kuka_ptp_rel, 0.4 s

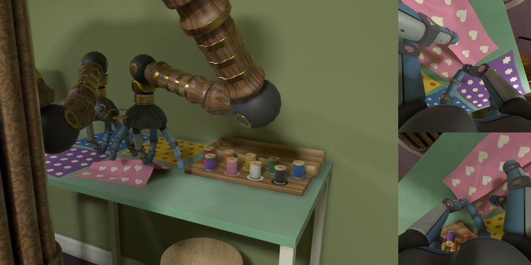R joints 30 42 -93 107 43 -101 65, 498 36 840, -1 0 -100, 99 16 -1, 0, tips 0 0 176, 116 0 177, 0 19 177, -116 0 177. L joints -82 29 100 118 -31 -110 -23, 507 225 842, 0 0 -100, -99 -15 0, 0, tips 0 6 178, 126 0 172, 0 -12 177, -126 0 172. Torso joints 438. Base. Camera -404 -599 1232, 86 43 -27, 45 -89 0

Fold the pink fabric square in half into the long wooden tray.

R: PTP_REL {A1 0.06, A2 0.08, A3 0.11, A4 0.29, A5 0.14, A6 -0.27, A7 0.08}
R: GRIP(0.1)
L: PTP_REL {A1 0.71, A2 1.23, A3 0.12, A4 0.30, A5 -1.23, A6 0.29, A7 -1.37}
L: SET_thumb({thumb_x 0.0, thumb_y 1.7, thumb_z 0.9})
L: SET_index({index_x 9.1, index_y 0.0, index_z -6.7})
L: SET_middle({middle_x -0.3, middle_y 2.5, middle_z 1.6})
L: SET_ring({ring_x -9.0, ring_y 0.0, ring_z -6.7})
SET_torso({t1 0.9})
